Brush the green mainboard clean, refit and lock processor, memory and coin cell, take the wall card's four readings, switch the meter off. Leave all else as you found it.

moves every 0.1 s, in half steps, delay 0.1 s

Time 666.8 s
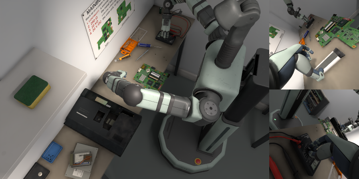C561 R546794520500600499480499402011t510529603i519554608m503552603r489548603e568702507 L475784423500600500460500408039t512496596i513425597m505463562r491466555e496695353

Rt504487502i499509496m500508502r502512499
Rt502496501i499505497m500506503r501504500
Rt500502501i499498501m500506504
Ri500495502m500507503r499498501
Rm499508504
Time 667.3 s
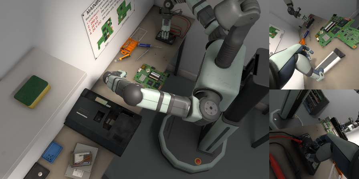C561 R546795520500600499480499402031t513517604i517564603m504559603r490561602e568702507 L476784423500600500460500408039t512496596i513425597m505463562r491466555e496695353

Rm499509504r500499500
Rm499510504
Rm499511504
Rm499512504
hold
Rm499513504
hold
R499494496m499514504
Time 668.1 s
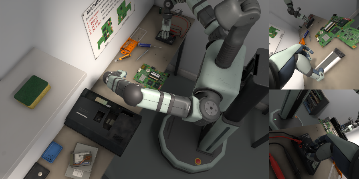C561 R547794520500600499480499402027t513520605i518559605m504560604r490559602e568702507 L476784423500600500460500408039t512496596i513425597m505463562r491466555e496695353

R499478496m499514503
R499462496m500499499e507464494
R503456495m501490498e511460495
R503466495m501489498
R501484498m500492499
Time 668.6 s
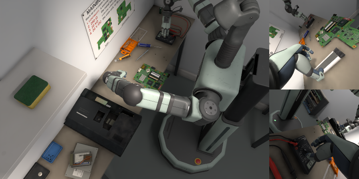C561 R546787520500600500480500402030t513520605i518559605m503566607r490559602e569696506 L475784423500600500460500408039t512496596i513425597m505463562r491466555e496695353

Rm500495499
R501498498
hold
Rm500499500
hold
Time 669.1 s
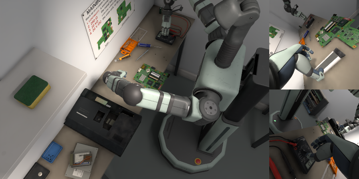C561 R546787520500600499480499402027t513520605i518559605m503559605r490559602e570694505 L475784423500600500460500408039t512496596i513425597m505463562r491466555e496695353

hold
hold
R501498496
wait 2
R501500498500498500500
R499506498500484500500
R497516497500466500500
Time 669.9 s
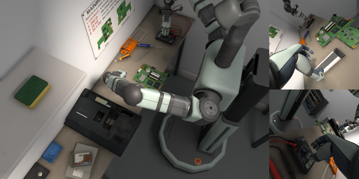C561 R546786520500600499481499402026t513520605i518559605m503559605r490559602e569694505 L475784423500600500460500408039t512496596i513425597m505463562r491466555e496695353

R493524498500458500500
R495526497500460500500
R499528496501474502500
R501528496
R501518496
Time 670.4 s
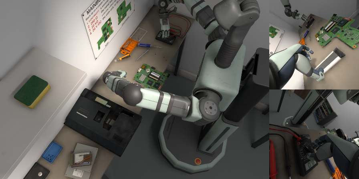C561 R545793520500600499511499401026t513520605i518559605m503559605r490559602e565703505 L475784423500600500460500408039t512496596i513425597m505463562r491466555e496695353

hold
hold
Ri500500501
hold
hold
Ri500499500
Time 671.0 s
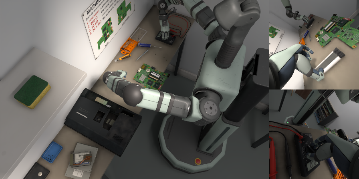C561 R544795519499600500512500401026t513520605i518559606m503559605r490559602e565705505 L475784423500600500460500408039t512496596i513425597m505463562r491466555e496695353

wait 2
Rt500501500i500496500m500497500r500498500
Ri500494500m500495500r500495500
Ri500493500m500495500
Ri500492500m500500499r500495500
Ri500492499r500495500
Ri500491499m500502500r500495500
Ri500490499r500495500
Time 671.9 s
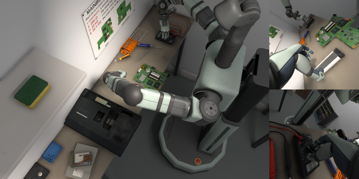C561 R545795519500600499512499401024t512519605i518554607m503556605r490553602e565705505 L475784423500600500460500408039t512496596i513425597m505463562r491466555e496695353

Rr500495500
Rt500506499i500491498m500499500
Rt502522494i499486494m500494498r500497500
Rt504535485i498478489m500490496
Rt506542478i497473485m501488495
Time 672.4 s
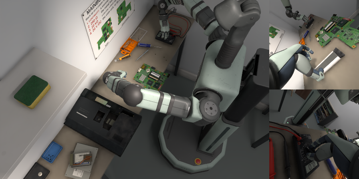C561 R544794519499600499512499401020t512520605i518550607m503556605r490546602e565705505 L475784423500600500460500408039t512496596i513425597m505463562r491466555e496695353

Rm501492497
Rm500497499
hold
hold
hold
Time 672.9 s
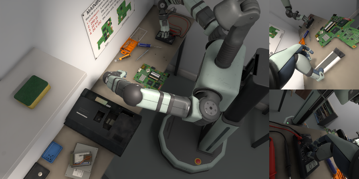C561 R544794519499600499512499401013t512523604i519551607m504546601r490545602e565705506 L475784423500600500460500408039t512496596i513425597m505463562r491466555e496695353

R504506499502518499500
R503506497504536499500
R505506497502544499500
R503506497502542499500
R503506497502528499500
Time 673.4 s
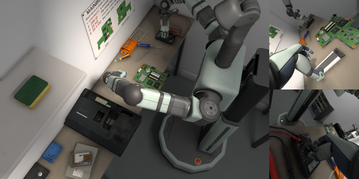C561 R545794519500600499493499400013t509523604i519551607m503546601r490545602e567703506 L475784423500600500460500408039t512496596i513425597m505463562r491466555e496695353

hold
hold
Rt508539480i496472486
Rt507531487i497480491m500502501r500504500
Rt505512497i499495497m500507503r500509500
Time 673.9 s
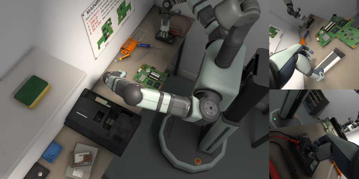C561 R545794519500600499481499402013t509523604i519551607m503547602r490545602e568701507 L475784423500600500460500408039t512496596i513425597m505463562r491466555e496695353

Rt505499500i499506498m500511503r500510500
Rt506496501i497509499m500510503r500510500
Rt506496500i498509499m500508502
Rt506496501i497507500m500508503
Rt506497500i499501500m500504501
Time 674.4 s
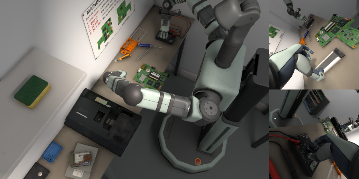C561 R544795519499600500481500402023t510522604i519558605m504557605r490558602e568701506 L475784423500600500460500408039t512496596i513425597m505463562r491466555e496695353

Rt506497501m500500499
Rm500499499
hold
Rm500499500
hold
R506500498
R506486498
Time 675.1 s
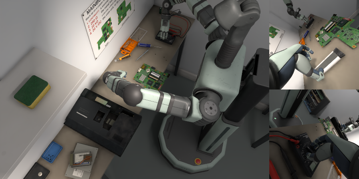C561 R544795519499600500481500402026t513520604i518559605m504559605r490559602e568701506 L475784423500600500460500408039t512496596i513425597m505463562r491466555e496695353

R503470497
R501458496t499500500
R501458496t497501500
R503472495
R501490498t498501500
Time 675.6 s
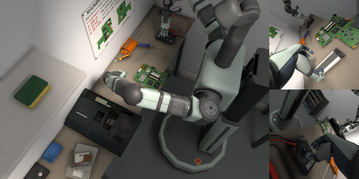C561 R545788519500600500480500402027t515519605i518559605m504558605r490559602e568695505 L475784423500600500460500408039t512496596i513425597m505463562r491466555e496695353

hold
hold
hold
Rt500497501i500504502m500502501
Rt500488501i501514502m500510502r500490494
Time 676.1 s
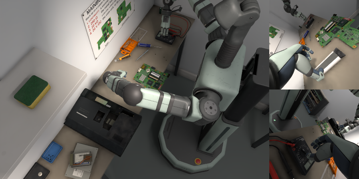C561 R545787519500600500480500402027t513520605i518559605m504559605r490559602e569695505 L475784423500600500460500408039t512496596i513425597m505463562r491466555e496695353

Rt500478501i502521501m501521502r501478480
Rt500474498i502523498m502526500r502476463
Rt500480497i501517497m502521498r501485464
Rm501512498r501496474
Rr501500490
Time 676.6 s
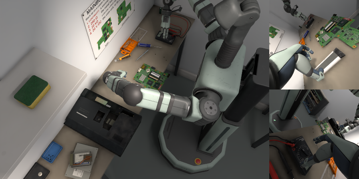C561 R545787519500600500480500402081t513492604i520587605m505586606r491533563e569695505 L475784423500600500460500408039t512496596i513425597m505463562r491466555e496695353

Rr500500496
R501496498500504500500t500506501i500498501m500498500r500501498
R504494501500522500500t500510501i500495501m500495500
R505492505500546500500t500512501i500492501m500491500
R509490510500570500500t500511500i500490500m500490500
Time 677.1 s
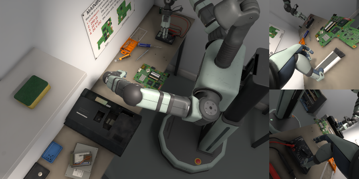C561 R545786520500600500470500405076t513497604i519585606m505586605r492534556e570694505 L475784423500600500460500408039t512496596i513425597m505463562r491466555e496695353

R509488512500586500500t500511500i500490500m500489500
R510488514502590499500t500511500i500490500m500489500
R508490514502592499500t500512500i500490500m500489500
R508492514500592500500t500512500i500489500m500489500
R510492516500592500500t500511500i500489500m500489500
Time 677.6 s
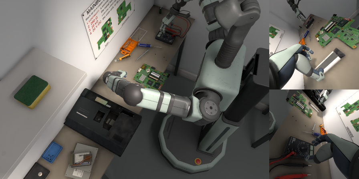C561 R547784524500600500411500454043t513514604i519569606m505569605r492534556e578683504 L475784423500600500460500408039t512496596i513425597m505463562r491466555e496695353

R510494516502592499500t500505500i500489500m500488500
R509496516502592499500t500502500i500494500m500495500
R509498516502592499500m500498500
R509500516500592500500t501510497i500494498m500496498r500500499e485476475
R509502516500592500500t500501500i500498500m500498500r500499500e469480469
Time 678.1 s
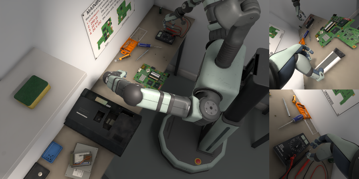C561 R550783529500600500407500536024t513521604i519557606m505558605r492534556e581673500 L475784423500600500460500408039t512496596i513425597m505463562r491466555e496695353

R510504516501594498500t500502500i500498500m500498500r500499500e446486461
R510506516501592498500t501514496i499492498m500493498r500500499e427496453
R509508516502590499500t500499501i500501500m500500501r500501500
R509510516502592499500m500501500
R511510518502594499500i501505501m500504501r500500501
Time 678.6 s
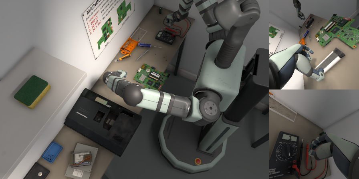C561 R552785534500600500464500593011t513529603i519552605m505553605r492534555e567671489 L475784423500600500460500408039t512496596i513425597m505463562r491466555e496695353

R511512518502594499500
R511512518502594499500
R510510514502580499500
R509508510502562499500
R505504505500536500500
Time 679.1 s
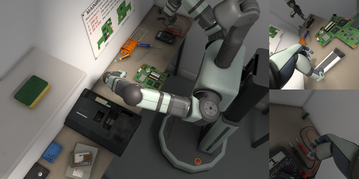C561 R554789538500600500540500592020t513523605i520555605m505556605r492534556e553678483 L475784423500600500460500408039t512496596i513425597m505463562r491466555e496695353

R502500501500514500500
hold
R501498498
R501500496
R496516486500500500500
R489534476500502500500
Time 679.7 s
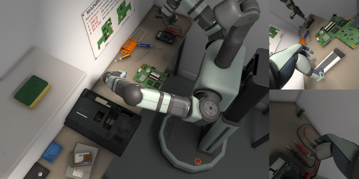C561 R554789538500600500550500587020t513523605i520555605m505556605r492534556e552680484 L475784423500600500460500408039t512496596i513425597m505463562r491466555e496695353

R488546472
R489546476500502500500
R494540485
R498532494
R500522494t500496500
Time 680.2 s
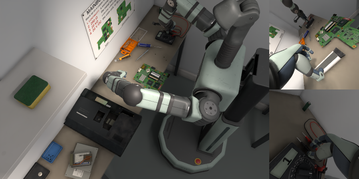C561 R552800534500600501551499586016t513527604i520555605m505556605r492534556e547689483 L475784423500600500460500408039t512496596i513425597m505463562r491466555e496695353

Rm500501501
hold
Rt499497500
R501512498
Rm500503502
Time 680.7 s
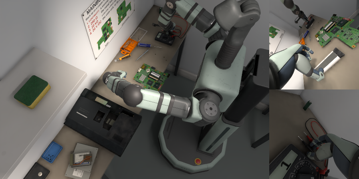C561 R552801533501600501551498586019t513523604i520555605m505554604r492534556e546691483 L475784423500600500460500408039t512496596i513425597m505463562r491466555e496695353

hold
R501512498m500504502
Rm500505502
Rt500499501
Rm501506503
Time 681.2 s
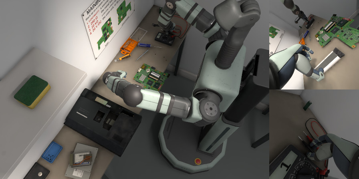C561 R551801533501600502551498586019t512523604i520555605m505553604r492534556e546691483 L475784423500600500460500408039t512496596i513425597m505463562r491466555e496695353

hold
R504510499m501506502
R502508499
Rt500499500
hold
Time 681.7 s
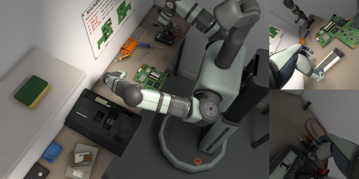C561 R551801533501600501551498586020t512523605i520555605m505556606r492534556e546690483 L475784423500600500460500408039t512496596i513425597m505463562r491466555e496695353

hold
R502506499t500504500i500498500m500498500
R502502499t500506500i500496500m500495500
Rt500506500m500494500
Rt500506500i500495500m500495500
Rt501506499i500495500m500494499
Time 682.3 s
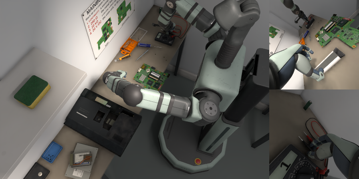C561 R551801533501600500551499586013t512526605i520552605m505552606r492534556e547690483 L475784423500600500460500408039t512496596i513425597m505463562r491466555e496695353

Rt501507499i500495500m500494499
Ri500495500m500497500
Rt500503499i500499500m500499500
Rt501508498i499498499m499497499r500500499
Rt501512496i499496498m499495497r500500497
